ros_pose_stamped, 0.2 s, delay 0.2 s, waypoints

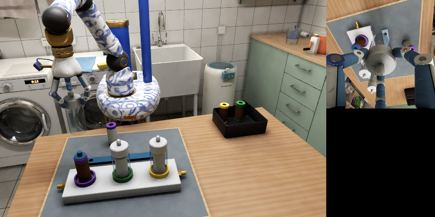R 512 -134 1153, 1 -1 -100, -73 68 -2, 52, tips 0 -34 146, 29 16 146, -29 17 146. Base. Camera 1278 70 1507, -88 11 -47, 13 99 -2
pose: {position: {x: 0.5123, y: -0.1339, z: 1.1529}, orientation: {x: -0.398, y: 0.917, z: -0.007, w: 0.003}}
gripper: {position: 0.0515}
thumb: {thumb_x: 0.0000, thumb_y: -0.0340, thumb_z: 0.1458}
index: {index_x: 0.0293, index_y: 0.0164, index_z: 0.1461}
middle: {middle_x: -0.0292, middle_y: 0.0169, middle_z: 0.1460}
base: {forward: 0.0000, left: 0.0000, turn_left: 0.000}

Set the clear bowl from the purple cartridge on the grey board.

pose: {position: {x: 0.4361, y: -0.1458, z: 1.0681}, orientation: {x: -0.174, y: 0.985, z: -0.005, w: 0.001}}
gripper: {position: 0.0374}
thumb: {thumb_x: 0.0000, thumb_y: -0.0186, thumb_z: 0.1407}
index: {index_x: 0.0091, index_y: 0.0055, index_z: 0.1379}
middle: {middle_x: -0.0095, middle_y: 0.0050, middle_z: 0.1378}
base: {forward: 0.0000, left: -0.0001, turn_left: 0.000}
